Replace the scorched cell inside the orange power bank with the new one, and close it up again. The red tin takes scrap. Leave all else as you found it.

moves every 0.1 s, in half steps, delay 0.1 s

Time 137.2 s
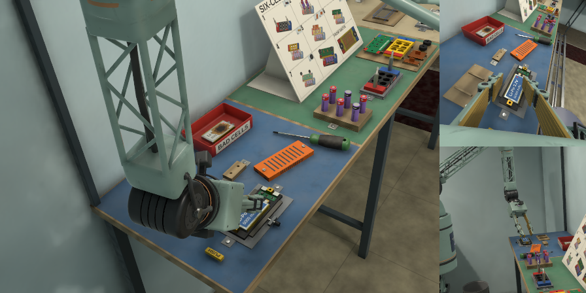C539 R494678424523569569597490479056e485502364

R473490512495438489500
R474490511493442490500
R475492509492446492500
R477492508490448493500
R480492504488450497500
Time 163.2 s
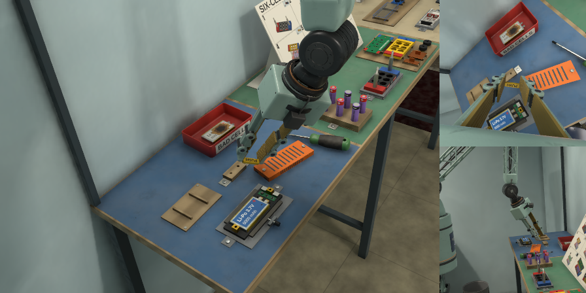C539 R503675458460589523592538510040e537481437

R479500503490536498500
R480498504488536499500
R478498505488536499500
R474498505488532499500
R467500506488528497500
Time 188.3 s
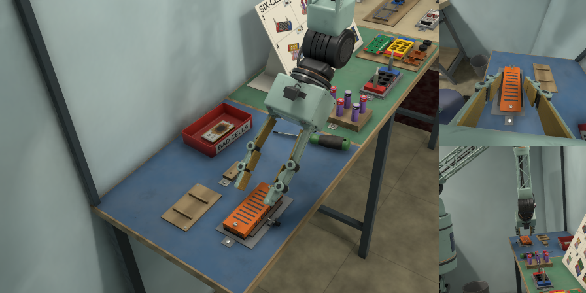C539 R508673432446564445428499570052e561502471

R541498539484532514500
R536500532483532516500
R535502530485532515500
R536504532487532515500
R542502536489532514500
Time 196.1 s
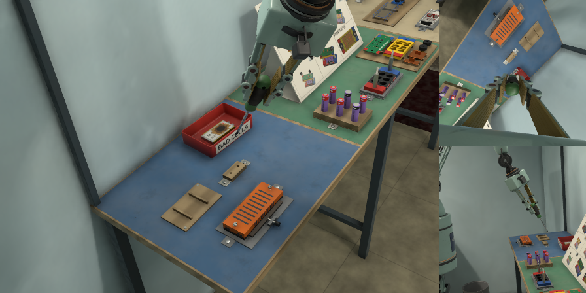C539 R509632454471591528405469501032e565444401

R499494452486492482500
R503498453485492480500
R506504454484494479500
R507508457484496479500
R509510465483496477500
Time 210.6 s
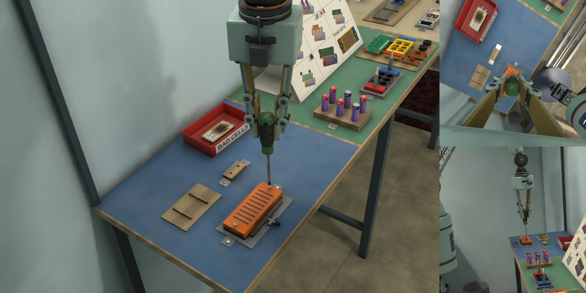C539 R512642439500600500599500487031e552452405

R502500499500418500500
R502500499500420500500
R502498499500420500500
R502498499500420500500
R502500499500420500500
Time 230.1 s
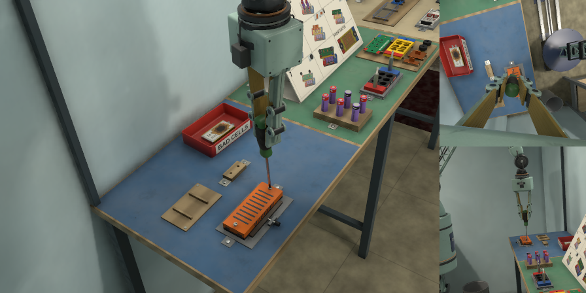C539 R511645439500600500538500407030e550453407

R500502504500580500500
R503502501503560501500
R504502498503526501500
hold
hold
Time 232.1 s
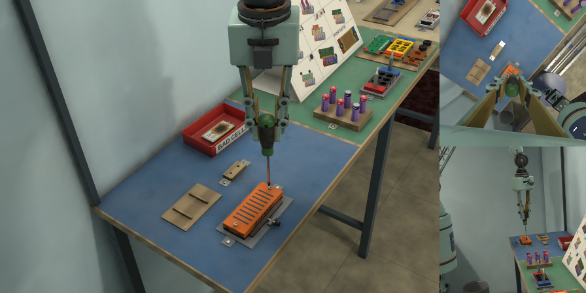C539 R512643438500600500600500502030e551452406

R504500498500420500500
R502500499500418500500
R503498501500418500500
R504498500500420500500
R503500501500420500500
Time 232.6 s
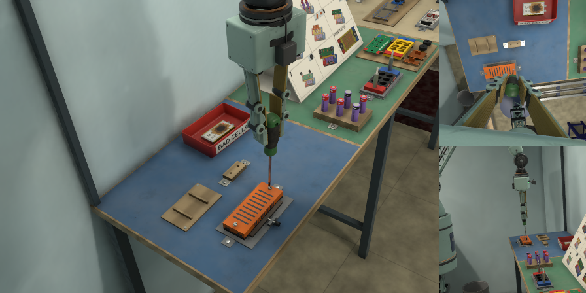C539 R513643438500600499570500571030e552452406

R500500504499420498500
R500500504499420498500
R503500501500420500500
R503500501500420500500
R501498502500420500500
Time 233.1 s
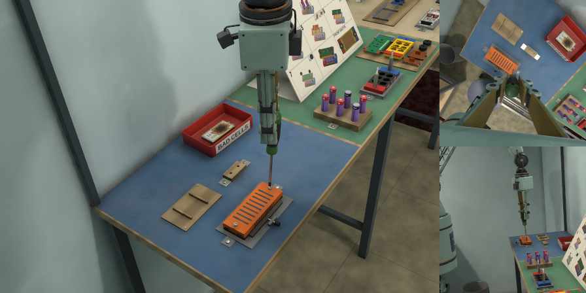C539 R513643439501600500502500600030e552452406

R501500502500420500500
R501500502500420500500
R499500503500420500500
R499498503500420500500
R501498502500420500500
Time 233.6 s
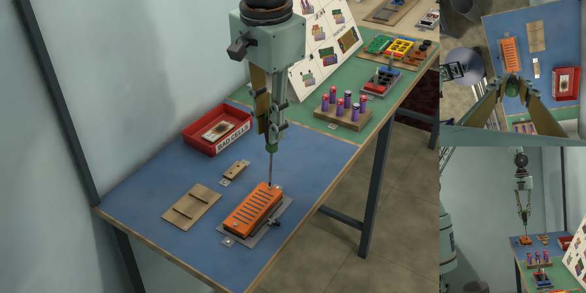C539 R513643439501600500432501573030e552452406

R499500503500418500500
R499500503500418500500
R498500501500420500500
R498500501500422500500
R498506501500448500500
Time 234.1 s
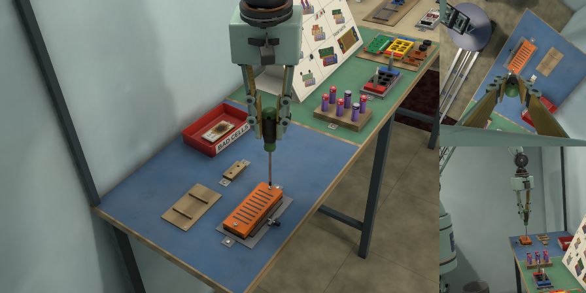C539 R513643440501600501400501506030e552452406

R498514501
R500514500500524500500
R502506499500558500500
R503504497500576500500
R503504497500582500500
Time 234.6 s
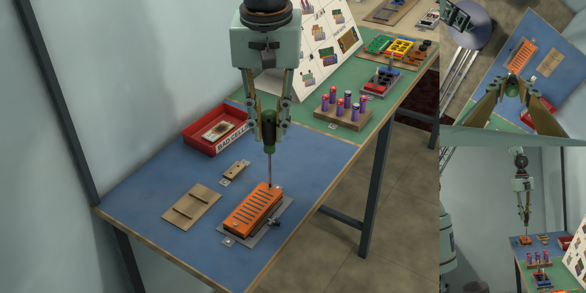C539 R513645440501600501405500532030e551453407

R501504497500582500500
R502504499498582501500
R501504497498584501500
R500504496500584500500
R500504496500582500500
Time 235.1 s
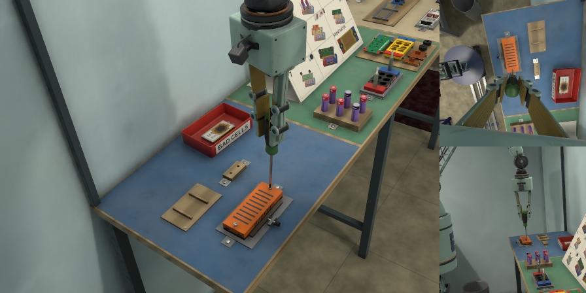C539 R513645439501600501455500589030e551453407

R501504497498582501500
R499504498498582501500
R499504498498584501500
R498504495500586500500
R499504498498586501500
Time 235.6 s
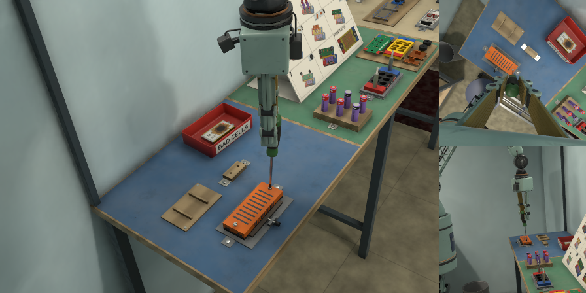C539 R513645439501600500530499595030e550453406

R497504499498586501500
R497504499498584501500
R497504497500572500500
R500504496501540502500
R500504500498514501500
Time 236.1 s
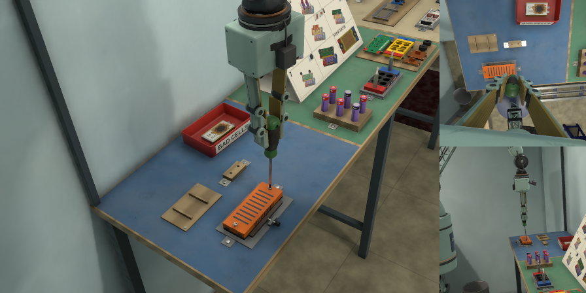C539 R512645438501600500579499561030e550453406

hold
R498504501
R499498498
R500486496501496502500
R497474493499482503500
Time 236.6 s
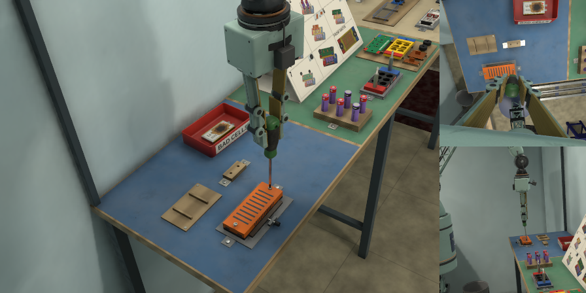C539 R512644438501600500579499561030e551453406

R488474479499460503500
R481486471500442500500
R481496476499434498500
R487498486497432499500
R493500488498432501500
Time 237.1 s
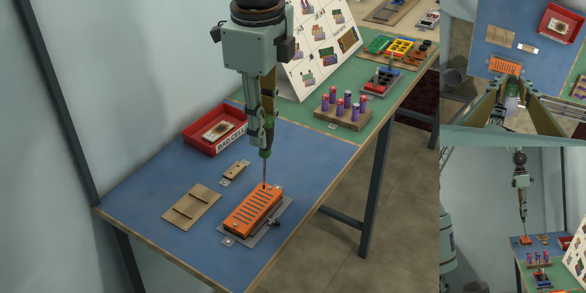C539 R508640433501600500538499593030e551451400

R490498487498432501500
R488498483501432502500
R486500482500432500500
R486498482498432501500
R485498480498430501500
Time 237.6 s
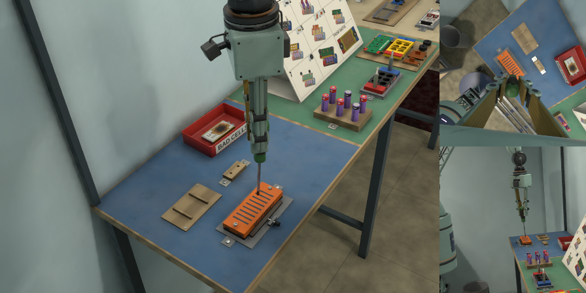C539 R505640428501600500474500597030e549450398

R482500479498430501500
R481500476500432500500
R481500478500432500500
R481498478498432501500
R480498478498432501500
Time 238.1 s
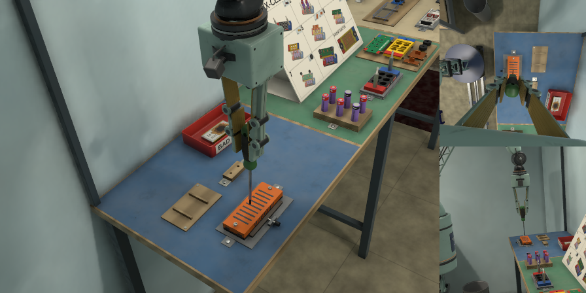C539 R500640422501600500420501560030e546451394

R480500478498432501500
R483500477499432503500
R484498479499432503500
R484498479499432503500
R479500477500436500500
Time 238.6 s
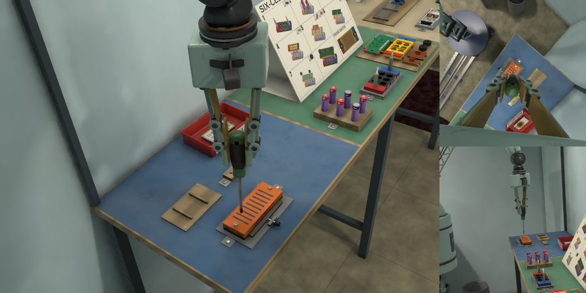C539 R495640416500600500400500500030e544451390

R482500479500446500500
R487498486500460500500
R494500496498480501500
hold
R501500502
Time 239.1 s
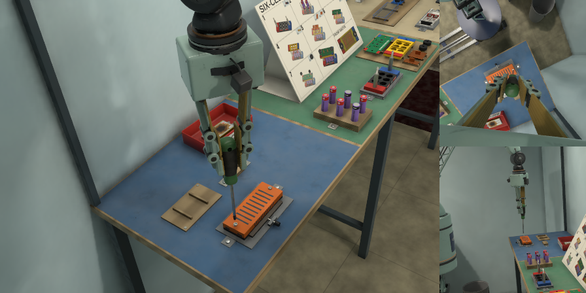C539 R492640413500600500405500470030e542451388

hold
hold
R497504499502490499500
R498508501502480499500
R500510504500476500500
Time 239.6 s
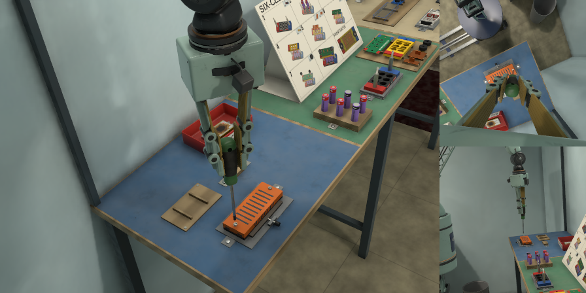C539 R492641413500600500407501463030e541452388

R499510503500476500500
R500514500501484502500
R500520500
R501514502500498500500
hold
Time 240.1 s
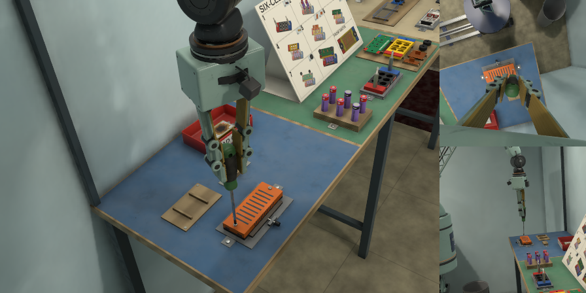C539 R492644414500600501412500452030e539454390

hold
hold
R502506499500506500500
R504506498500534500500
R504506498500564500500
R502506499499580498500
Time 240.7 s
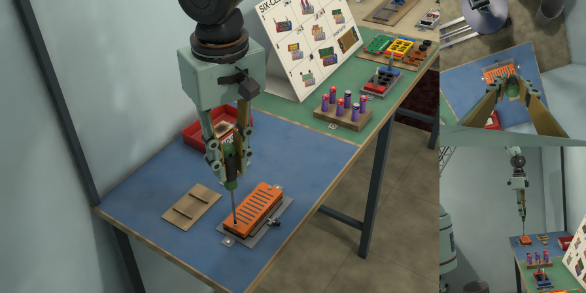C539 R492644414499600501405500467030e539453390

R501506497499582498500
R505506498498582501500
R504506498498582501500
R503506497498582501500
R500506496499582498500
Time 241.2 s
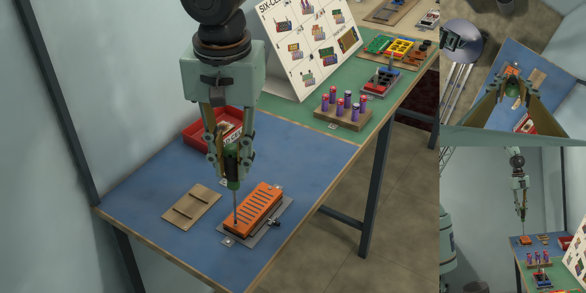C539 R493644414500600501409500542030e539453390

R502506495500582500500
R503506497498582501500
R500506500496582500500
R501506497498582501500
R501506497498582501500
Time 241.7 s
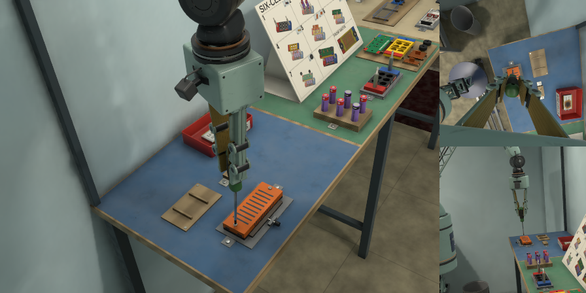C539 R493644413500600500464500593030e539453389

R499506494500582500500
R501506497498582501500
R500506496498582501500
R499506498498582501500
R497506499497582499500
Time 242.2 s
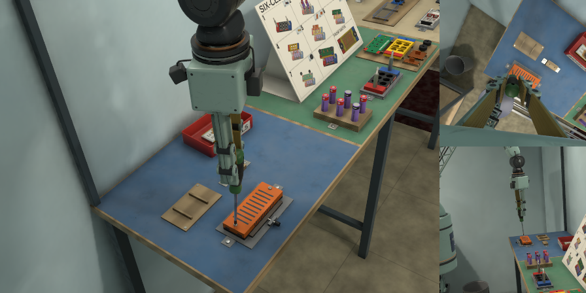C539 R493644412500600501538499592030e539453389

R496506500497582499500
R501506497499582503500
R498506496501582502500
R495506498500582500500
R496506502498582501500
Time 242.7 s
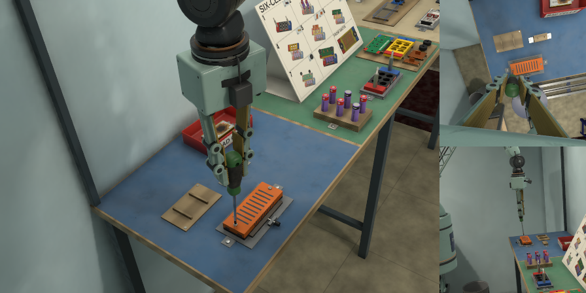C539 R492644412501600501592499540030e538454388

R498506501499582503500
R503504501500582504500
R496504502500582500500
R496504502500584500500
R498504501501584502500
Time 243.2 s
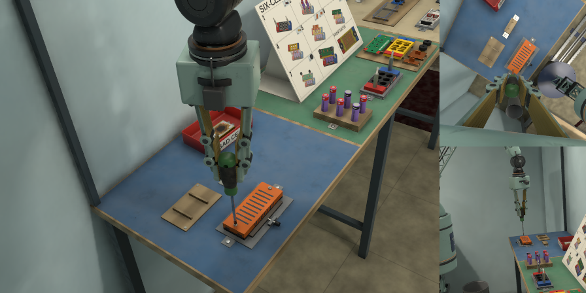C539 R492644412501600500594499465030e538454389

R499504503501582502500
R499504503501582502500
R497504503500580500500
R503504501501554502500
R503504501501522502500
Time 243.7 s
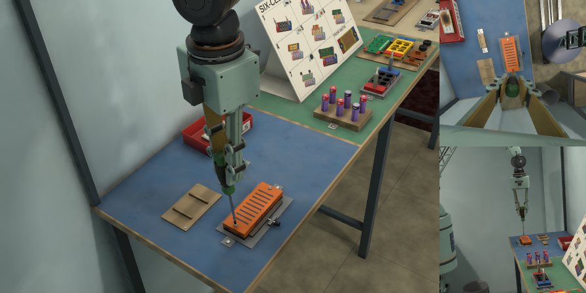C539 R491644413500600500546500411030e538454389

hold
hold
R500496500
R499488498502494499500
R497488497501466497500
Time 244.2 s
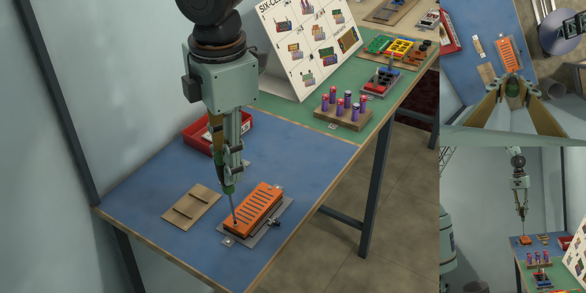C539 R491644413499600500543500409030e539453389

R497494499499436498500
R501500497500422500500
R504500498498420501500
R502500499498422501500
R502500499499422498500
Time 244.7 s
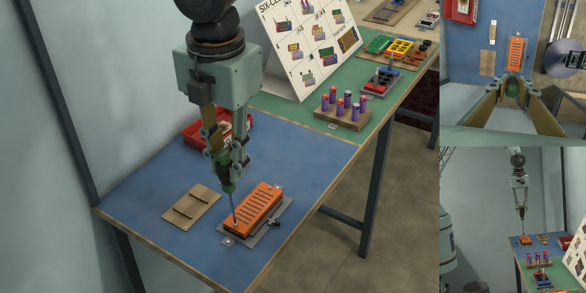C539 R491643412500600500588500452030e539453388

R502500499499420498500
R502498499500420500500
R502500499500420500500
R504500498500420500500
R504500500500420500500
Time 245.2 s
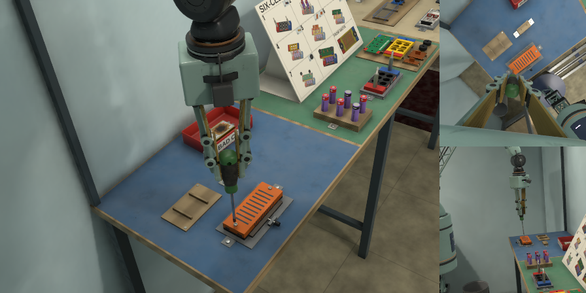C539 R492643412501600500597499526030e539453388

R503500501499420498500
R503498501499418498500
R501500502499416498500
R503500501500416500500
R501500502500416500500
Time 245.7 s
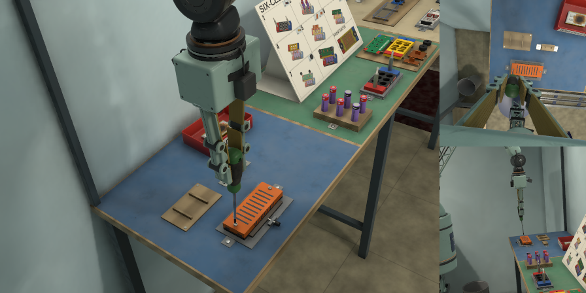C539 R493643412502600500551499586030e539453388

R503498501500418500500
R499498503499420498500
R502500504500420500500
R502500504500418500500
R501500502500418500500
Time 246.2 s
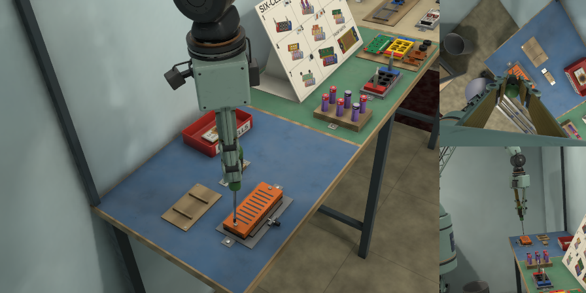C539 R493643413502600501475500597030e539453388

R497500503499420498500
R499500503499420498500
R499498503499420498500
R498500501500420500500
R498500505498420501500
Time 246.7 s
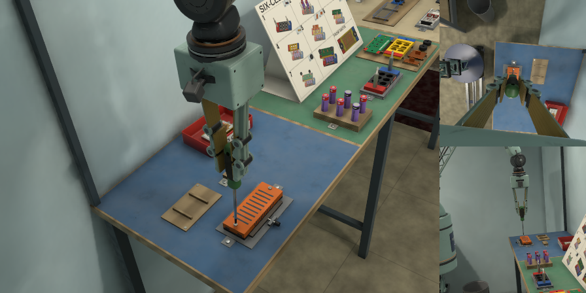C539 R493643413502600501415501553030e539453388

R500500504498420501500
R497498499500420500500
R496500500500420500500
R498500501500420500500
R500502500500426500500
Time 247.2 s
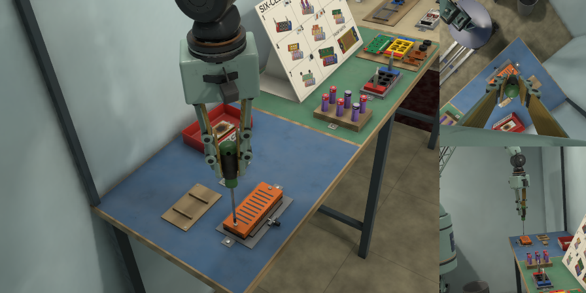C539 R492643414501600502402501479030e539453389

R499508498500454500500
R500514500500490500500
R500512500500530500500
R502504499500564500500
R504504498500580500500
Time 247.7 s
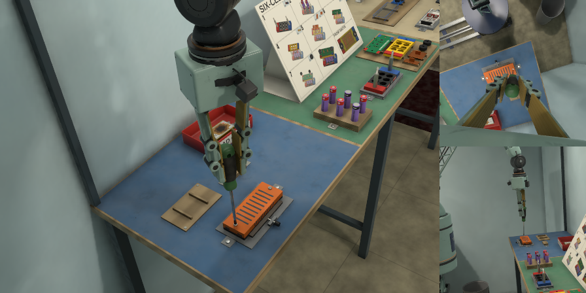C539 R492644414500600502405501468030e538454389

R501504502497582499500
R504504500498582501500
R504504498500582500500
R502504495502582499500
R503504497500582500500
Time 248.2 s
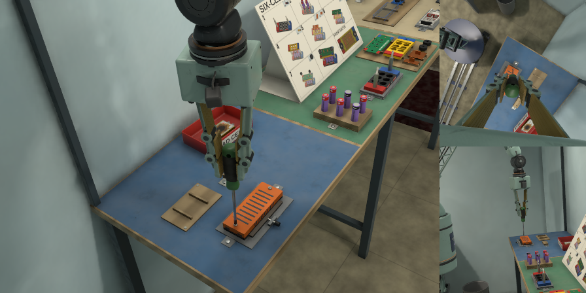C539 R493644414501600502409500542030e538454389

R502504499498582501500
R502504499498582501500
R500504496500584500500
R500504496500584500500
R502504495501584502500
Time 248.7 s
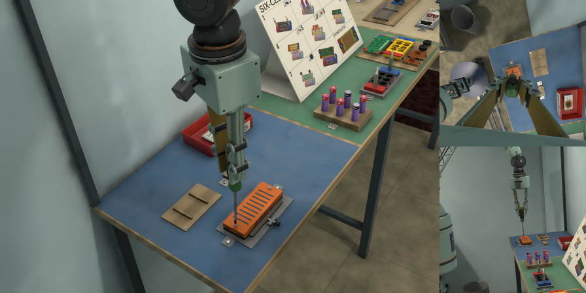C539 R493644413502600501464499593030e538454389

R499504498498584501500
R499504498498584501500
R498504496500584500500
R497504497500584500500
R498504496501584502500
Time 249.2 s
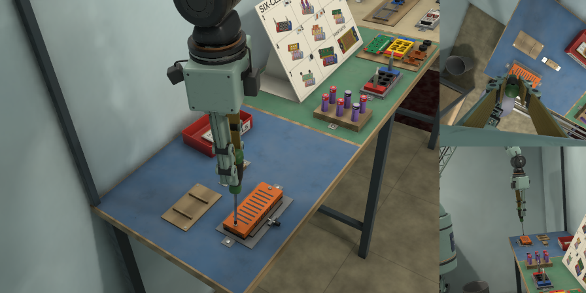C539 R493645412502600500540499591030e538454389

R499504498499584503500
R499504498499584503500
R496504500498584501500
R495504498500582500500
R497504499501582502500
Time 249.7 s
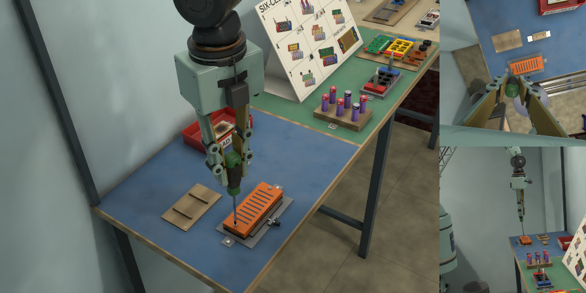C539 R492645412502600499593499536030e537454389

R497504499501582502500
R499504503499582503500
R496504502501582502500
R499504503501582502500
R499504503501582502500
